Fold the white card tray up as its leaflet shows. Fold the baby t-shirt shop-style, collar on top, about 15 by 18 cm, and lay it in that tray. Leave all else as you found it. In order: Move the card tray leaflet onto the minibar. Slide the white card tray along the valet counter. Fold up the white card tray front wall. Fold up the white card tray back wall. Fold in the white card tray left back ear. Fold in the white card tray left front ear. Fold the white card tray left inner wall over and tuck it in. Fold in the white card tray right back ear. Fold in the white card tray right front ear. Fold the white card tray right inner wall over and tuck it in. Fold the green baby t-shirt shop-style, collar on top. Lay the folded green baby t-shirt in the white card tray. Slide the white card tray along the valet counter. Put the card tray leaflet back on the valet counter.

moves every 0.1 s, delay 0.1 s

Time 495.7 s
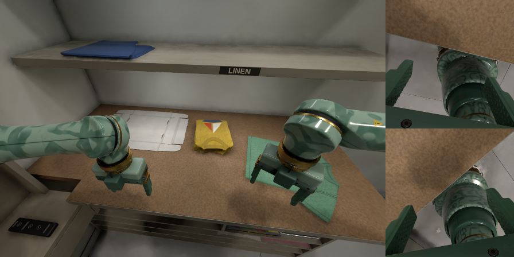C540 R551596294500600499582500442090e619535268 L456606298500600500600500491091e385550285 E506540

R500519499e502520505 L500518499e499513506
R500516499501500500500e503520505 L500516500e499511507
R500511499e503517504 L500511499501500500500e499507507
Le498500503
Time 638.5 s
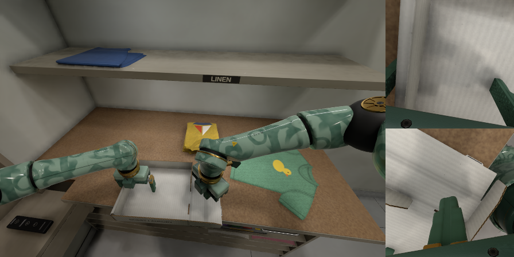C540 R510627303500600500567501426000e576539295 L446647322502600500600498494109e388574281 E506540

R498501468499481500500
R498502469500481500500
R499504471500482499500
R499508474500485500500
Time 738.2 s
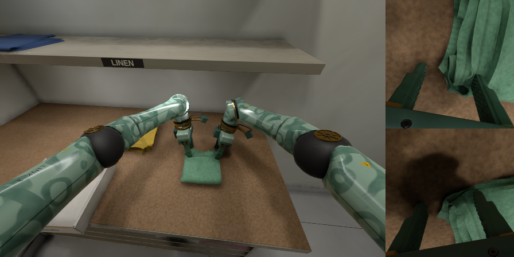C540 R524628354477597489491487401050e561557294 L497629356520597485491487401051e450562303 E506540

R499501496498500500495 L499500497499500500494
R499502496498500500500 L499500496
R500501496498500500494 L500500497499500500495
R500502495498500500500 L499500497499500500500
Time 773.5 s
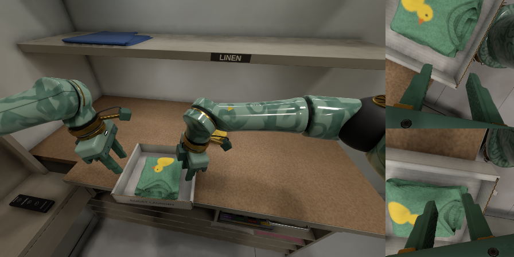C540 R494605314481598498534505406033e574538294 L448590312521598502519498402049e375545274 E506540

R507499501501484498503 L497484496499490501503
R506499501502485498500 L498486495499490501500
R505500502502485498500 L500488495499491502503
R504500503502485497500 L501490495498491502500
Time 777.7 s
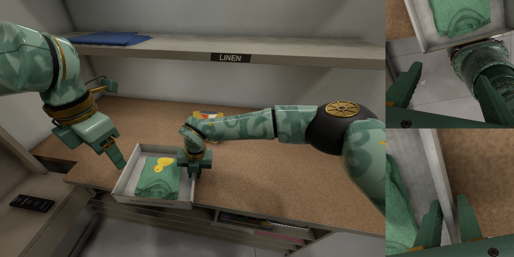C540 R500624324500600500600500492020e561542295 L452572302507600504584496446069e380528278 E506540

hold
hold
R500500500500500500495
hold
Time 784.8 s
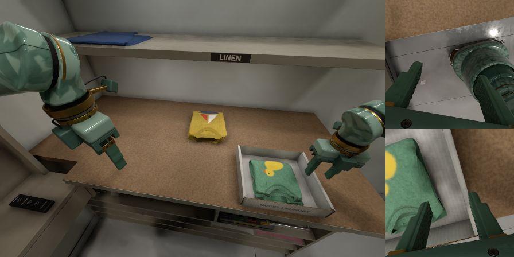C540 R597605314500600501597500475047e629529251 L452572302507600504584496446069e380528278 E506540

R473484485499507500500
R472484486500507500506
R472485486500507500500
R472486486499508501507
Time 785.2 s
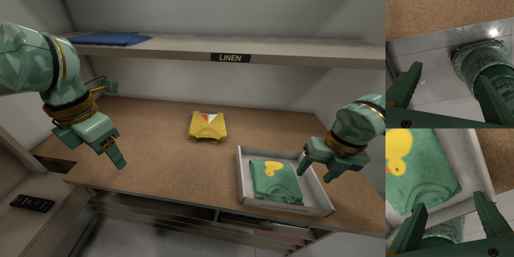C540 R585599307501600501594500465059e628526251 L452572302507600504584496446069e380528278 E506540

R471489487499508501500
R470491487500507500508
R469492487500507500500e490490512
R468493488500507501508e489492514
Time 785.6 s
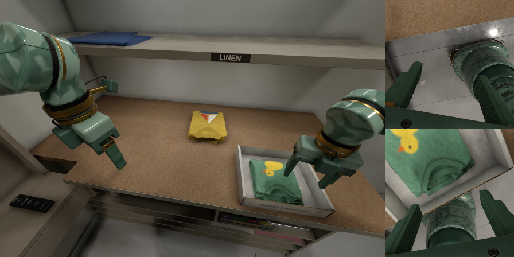C540 R572594302501600500589499454074e625523255 L452572302507600504584496446069e380528278 E506540

R468494488500507501500
R470494488500507501506
R473495489500506500500
R479496492500505500500
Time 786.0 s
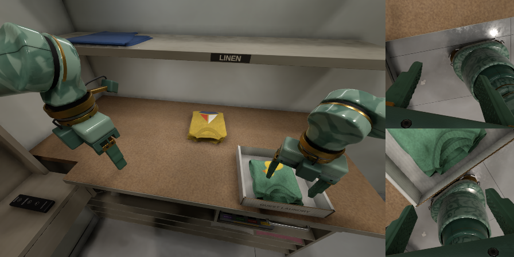C540 R559592297500600500584500445088e620521262 L452572302507600504584496446069e380528279 E506540

R487497495
R493498497500501501500
hold
R500500499500501500503
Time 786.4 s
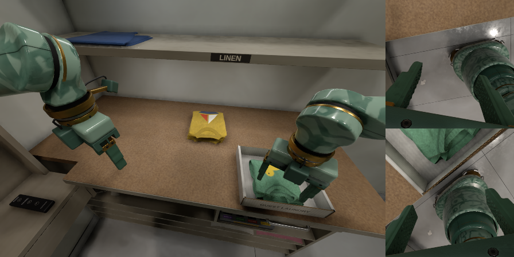C540 R554591295500600500582500442088e618520264 L452572302507600504584496446069e380528278 E506540

R500499500
R500499500
hold
hold
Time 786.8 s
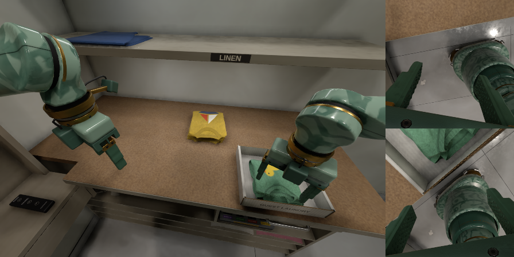C540 R554591295500600500581500441091e618520264 L452572302507600504584496446069e380528278 E506540

R500498499 L500498499
R500491499e501497498 L500491499e500490497
R500483499e501491496 L500483498e501480495
R500476499e500487495 L500476498501500500500e501475494
R500478498e500487496 L500478498e501478495
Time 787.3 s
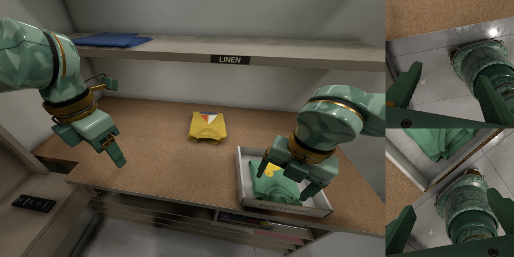C540 R554589296500600500581500441091e618520264 L452570303507600504584496446069e380525278 E506540

R500479500e499485496 L500479500e501478495
R500482500e499485496 L500481500e501480496
R500484499e499486497 L500483499e501482497
R500481499e499484497 L500481500e501480496
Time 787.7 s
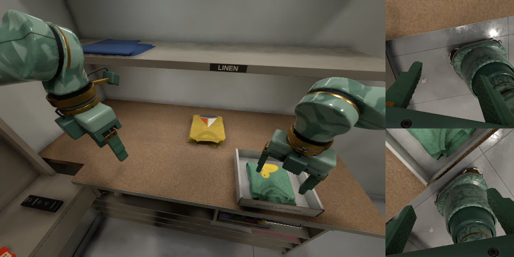C540 R554588299500600500581500442091e618522266 L453569306507600505584496446069e381524279 E506540

R500478500e498481496 L500478500e502476496
R500478500e498481496 L500478499e502476496
R500481500e499484497 L500481500e501479496
R500484500e499486498 L500484501e501480497
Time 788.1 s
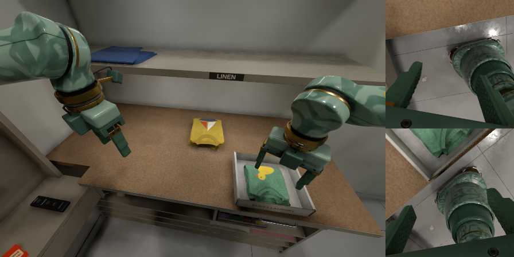C540 R555588303500600500581500442091e618523268 L453570310507600505584496446069e382523281 E506540

R500489500e499488499 L500489500499500500500e502483498
R500496500e499495500 L500496500
hold
hold
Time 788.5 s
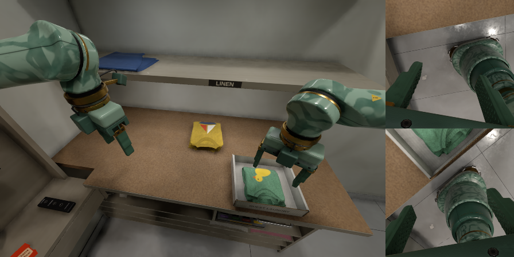C540 R555592305500600500581500442091e618527270 L453573312507600504584496446069e383526283 E506540

hold
hold
B500499500
B497494498
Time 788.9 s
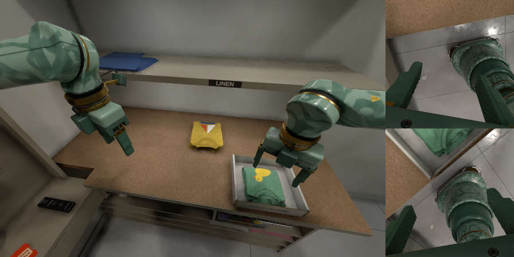C540 R555591305500600500581500442091e618527269 L453573312507600504584496446069e383525283 E506540

B494486496
B490477493
B487469491
B484462489
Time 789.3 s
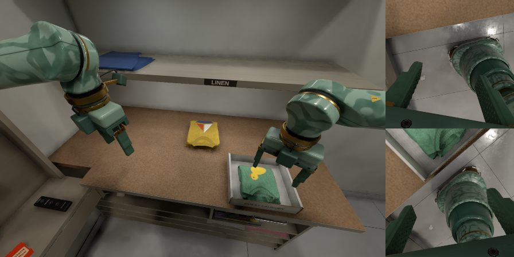C540 R555591305500600500581500441091e620527268 L453573312508600504584495446069e385525282 E506540

B483459489
B482458488
B482458488
B483460489
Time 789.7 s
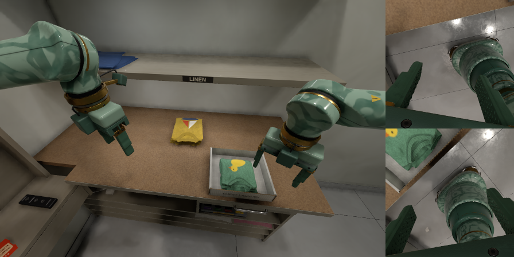C540 R555591305500600500581500442091e620527267 L453573312507600504584496446069e385525282 E506540

B485464490
B487471491
B491479494
B495488497
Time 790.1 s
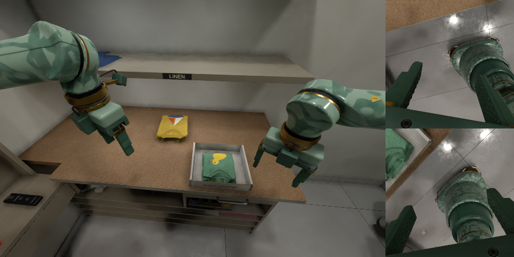C540 R555591305500600500581500442091e618527269 L453573312507600504584496446069e383525283 E506540

B499495498
B502495494
B506489487
B509481478
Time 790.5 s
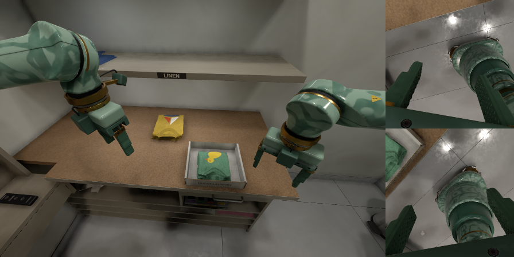C540 R555591305500600500581500442091e620527269 L453573312508600504584495446069e385525284 E506540

B512473471
B515467464
B517461457
B519456451
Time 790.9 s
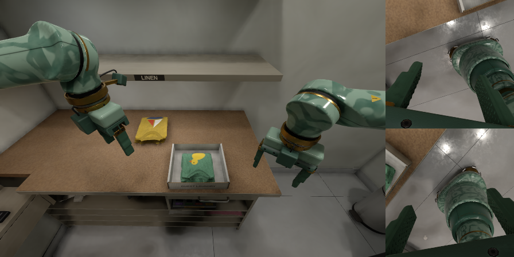C540 R555591305500600500581500441091e621527268 L453573312508600504584496446069e386525286 E506540

B521451447
B523447442
B524444439
B525441435
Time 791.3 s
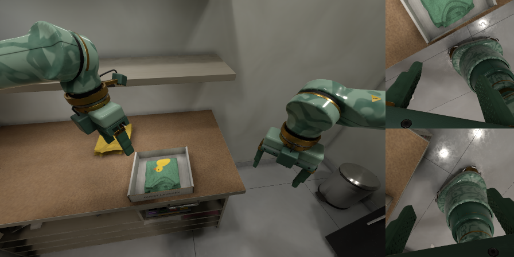C540 R555591305500600500581500441091e622527267 L453573312508600504584496446069e388525286 E506540

B525440434
B525439433
B525439434
B525441436
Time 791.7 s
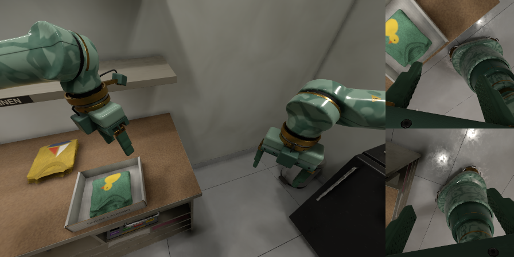C540 R555591305500600500581500441091e623527267 L453573312507600504584496446069e388525286 E506540

B524444438
B522447441
L499499498 B521450446
B520455451
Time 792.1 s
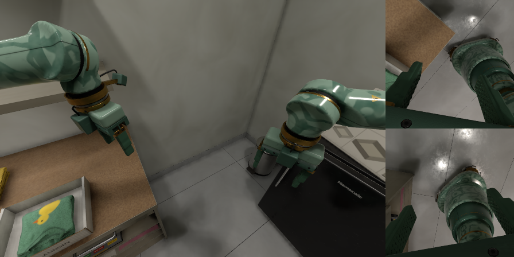C540 R555591305500600500581500442091e621527267 L453573312507600504584496446069e386525285 E506540

B518460456
B515467463
B512473470
B509480477
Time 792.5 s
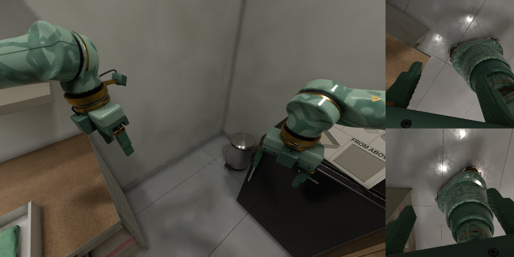C540 R555592305500600500581500442091e619527268 L453573312507600504584496446069e384525284 E506540

B506486485
B503494493
B502499498
B502500498
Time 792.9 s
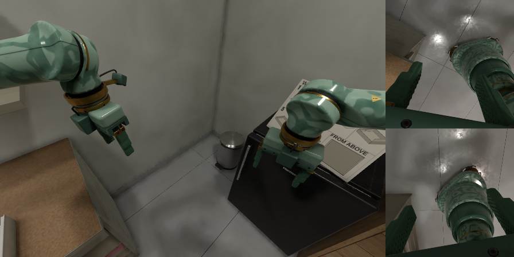C540 R555592305500600500581500442091e617527269 L453573312507600504584496446069e382525283 E506540

B504500496
B506500494
B508500492
B510500491
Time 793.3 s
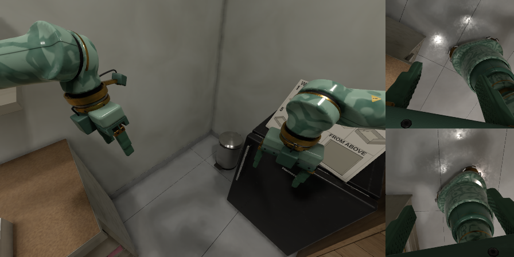C540 R555591305500600500581500442091e618527269 L453573312507600504584496446069e383525283 E506540

B511500489
B513500487
B515500485
B517499484
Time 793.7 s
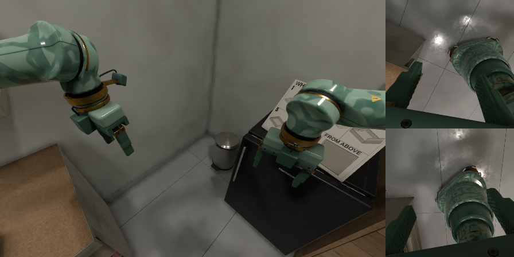C540 R555591305500600500581500441091e618527270 L453573312507600504584496446069e383525284 E506540

B518499482
B519499481
B521500480
B522500478
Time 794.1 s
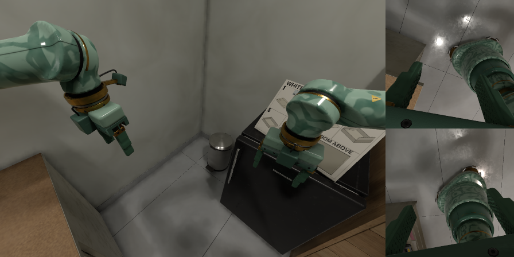C540 R555591305500600500581500442091e618527270 L453573312507600504584496446069e383525285 E506540

B523499477
B525499476
B526499475
B527499473
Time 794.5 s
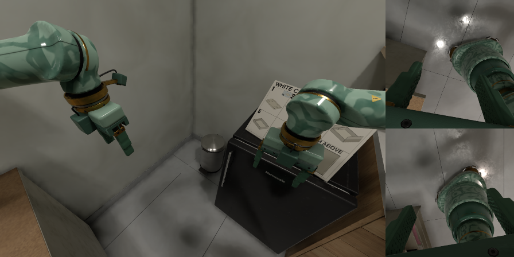C540 R555591305500600500581500442091e618527269 L453573312507600504584496446069e383525285 E506540

B527499473
B528499472
B529499472
B530499471
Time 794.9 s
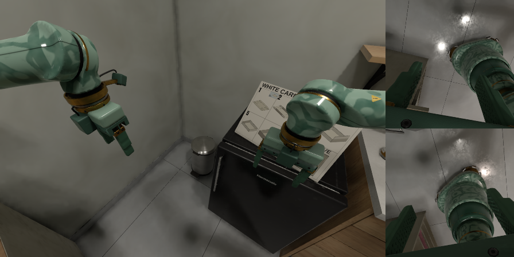C540 R555591305500600500581500441091e619527270 L453573312508600504584496446069e384525286 E506540

B530499471
B530499470
B530499470
B530499470
